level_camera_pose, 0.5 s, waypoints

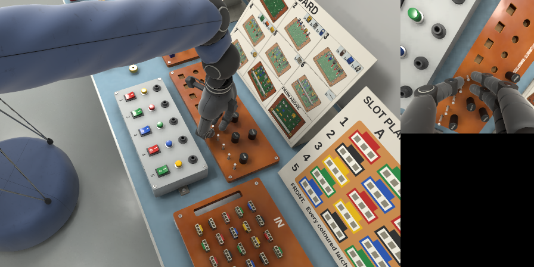R 43 737 519, 0 100 9, 60 -7 80, 12, tips 0 -18 176, 15 17 178, -15 16 178. Base. Camera 779, 1 83 56, 100 -1 0
R511684380500600509560493580012t500500500i500500500m500500500 B500500500

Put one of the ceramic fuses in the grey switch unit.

R511685380500600509560493580003t500504500i500495500m500494500
